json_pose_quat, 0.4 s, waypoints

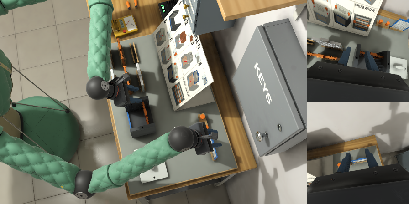R 1027 -384 208, 69 9 -72, 13 -99 0, 43. L 739 -152 169, 65 8 -76, 13 -99 1, 42. Camera 796 -669 1499, 1 34 -94, 99 -11 -3
{"right": {"position": [1.027, -0.384, 0.208], "rotation": [0.026, -0.924, -0.059, -0.376], "gripper": 0.043}, "left": {"position": [0.739, -0.152, 0.169], "rotation": [0.019, -0.935, -0.063, -0.349], "gripper": 0.042}}

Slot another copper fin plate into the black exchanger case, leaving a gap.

{"right": {"position": [1.027, -0.384, 0.207]}, "left": {"position": [0.697, -0.033, 0.155], "rotation": [0.021, -0.935, -0.063, -0.348]}}
